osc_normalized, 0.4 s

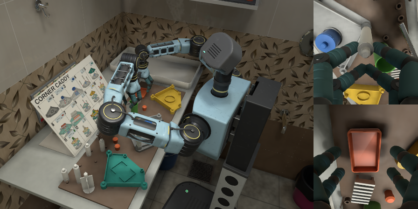R 534 -168 62, 0 0 -100, -97 -25 0, 67, tips 19 -42 131, 19 42 131, -19 42 131, -19 -42 131. L 430 78 155, 0 0 -100, 98 -17 0, 15, tips 19 15 130, 19 -16 131, -19 -5 128, -19 5 128. Base. Camera -134 835 904, 38 -68 -63, -85 -52 4

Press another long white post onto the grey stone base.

[0.000, 0.000, 0.000, 0.000, 0.000, 0.000, -0.22, 0.000, 0.000, 0.000, 0.000, 0.000, 0.000, 0.000, 0.000, 0.000, 0.000, 0.000, 0.000, 0.004, 0.006, -0.004, 0.000, 0.000, 0.000, 0.99, 0.000, 0.000, 0.000, 0.000, 0.000, 0.000, 0.000, 0.000, 0.000, 0.000, 0.000, 0.000, 0.000, 0.000, 0.000]
